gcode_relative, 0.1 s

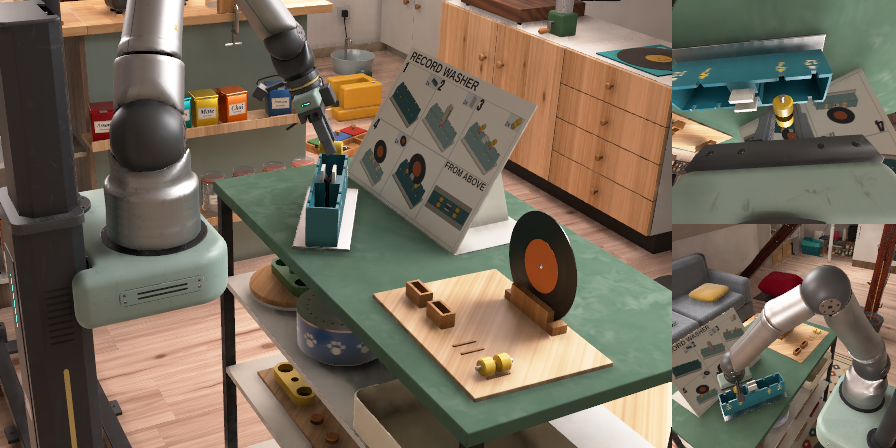R 463 224 890, 34 -21 -92, 52 85 0, 25. Base. Camera -353 -1351 1555, 42 80 -43, 89 -46 2

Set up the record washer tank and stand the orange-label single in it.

G91 G1 X0.1 Y0.1 Z-4.6 A0.0 B0.0 C0.0 S0.0
